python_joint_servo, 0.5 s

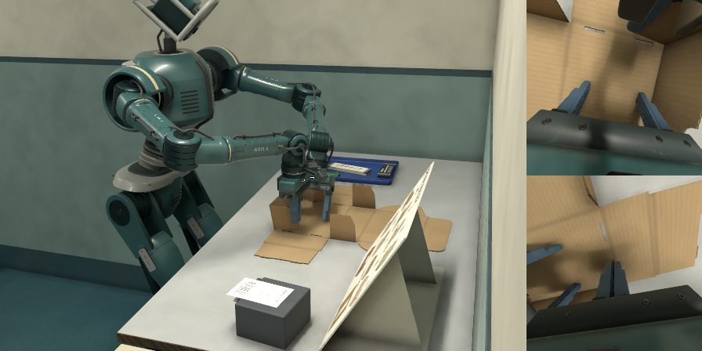R joints 75 32 -86 89 76 -85 54, 497 -135 50, 2 0 -100, 5 -100 0, 3. L joints 75 16 -95 77 87 -59 -26, 495 -36 18, 3 -36 -93, -100 -6 0, 79. Torso joints 380. Base. Camera 1123 -1504 699, -44 83 -33, 89 46 -3
right.servo_j([1.305, 0.557, -1.501, 1.550, 1.335, -1.482, 0.942])
right.gripper.move(0.003)
left.servo_j([1.317, 0.271, -1.663, 1.350, 1.525, -1.026, -0.459])
left.gripper.move(0.079)
torso.move(0.380)
base.move(0.000, 0.000, 0.000)

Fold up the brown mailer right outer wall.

right.servo_j([1.339, 0.495, -1.515, 1.417, 1.361, -1.476, 0.873])
right.gripper.move(0.044)
left.servo_j([1.307, 0.269, -1.675, 1.348, 1.516, -1.023, -0.458])
left.gripper.move(0.080)
torso.move(0.379)
